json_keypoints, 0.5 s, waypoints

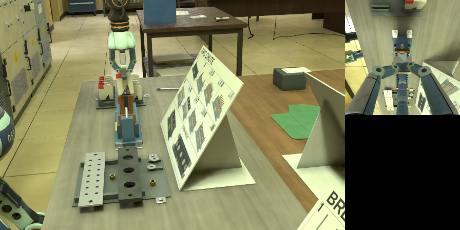R 454 66 165, 0 0 -100, 87 -50 0, 0, tips 0 -7 145, 5 2 145, -10 6 146. Base. Camera 448 -1238 530, 12 92 -37, 99 -14 -3
{"arm": {"points": [453.0, 66.4, 285.5, 444.7, 71.2, 165.4, 462.4, 61.0, 165.5], "thumb": [0.0, -7.1, 145.1], "index": [5.5, 2.1, 145.3], "middle": [-10.2, 5.7, 146.4]}, "base": [0.0, 0.0, 0.000]}

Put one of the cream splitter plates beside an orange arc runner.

{"arm": {"points": [456.9, 73.9, 231.4, 440.0, 76.7, 111.6, 467.8, 59.9, 111.7], "thumb": [0.0, 9.4, 134.6], "index": [-15.9, -9.7, 128.0], "middle": [14.0, -8.2, 128.7]}, "base": [-0.1, 0.0, 0.000]}
